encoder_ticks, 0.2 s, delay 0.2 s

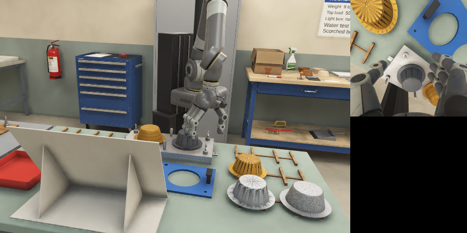R joints 28 14 -26 126 -6 48 47, 309 -328 138, -2 -2 -100, -48 -88 3, 113, tips 0 -69 176, 30 67 178, 0 67 178, -30 67 178. Torso joints 780. Base. Camera 824 -1255 549, -55 77 -32, 80 60 4
2363,2207,1748,3485,1984,2595,2586,113,0,-69,176,30,67,178,0,67,178,-30,67,178,780,0,0,2048

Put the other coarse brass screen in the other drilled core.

2312,2296,1802,3388,2027,2607,2662,114,0,-70,176,30,67,178,0,67,178,-30,67,178,780,0,0,2048
